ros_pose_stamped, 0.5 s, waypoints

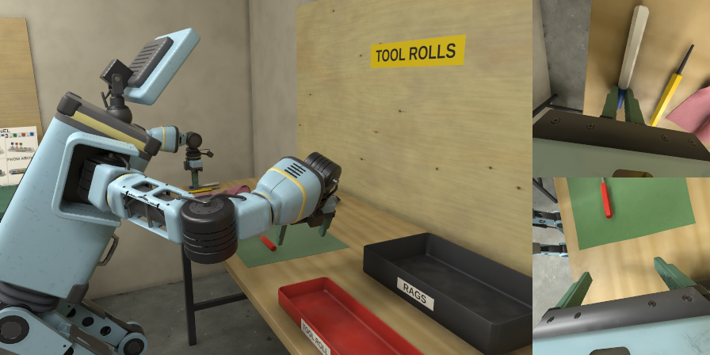R 516 -340 103, 1 47 -88, 100 -1 1, 110. L 473 615 14, -1 0 -100, 3 -100 0, 13. Base. Camera 50 -1236 501, 37 90 -24, 92 -39 -2
right_pose: {position: {x: 0.5161, y: -0.3400, z: 0.1030}, orientation: {x: -0.686, y: -0.685, z: -0.178, w: 0.167}}
right_gripper: {position: 0.1100}
left_pose: {position: {x: 0.4732, y: 0.6154, z: 0.0143}, orientation: {x: 1.000, y: 0.013, z: -0.005, w: 0.001}}
left_gripper: {position: 0.0132}
base: {forward: 0.0000, left: 0.0000, turn_left: 0.000}

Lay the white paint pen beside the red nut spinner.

left_pose: {position: {x: 0.4730, y: 0.6144, z: 0.0263}, orientation: {x: 1.000, y: 0.004, z: -0.005, w: 0.000}}
left_gripper: {position: 0.0083}
base: {forward: -0.0002, left: -0.0002, turn_left: 0.000}
